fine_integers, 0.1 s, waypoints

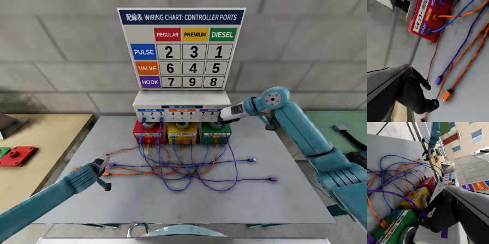R 512 -186 256, 42 0 -91, 1 100 0, 2, tips 15 35 124, 16 59 125, 7 45 63. L 370 401 62, 1 42 -91, -100 2 0, 16, tips 16 -25 125, 15 -69 125, 6 -43 74. Base. Head 0 46. Camera 120 0 663, 69 0 -72, 0 -100 0
51196,-18587,25599,162,27071,-9,177,1547,3508,12397,1570,5868,12493,685,4503,6304,37048,40076,6228,-19550,20021,4290,1589,1552,-2514,12463,1528,-6884,12537,643,-4321,7417,0,0,0,-5,8026

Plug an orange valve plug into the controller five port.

51996,-18588,24399,157,27012,-30,48,1845,5995,11389,2065,3507,11387,681,4511,6304,37009,40073,6219,-19510,20042,4298,1512,1605,-2609,12473,1517,-6798,12536,635,-4332,7440,1,13,0,-2,8023
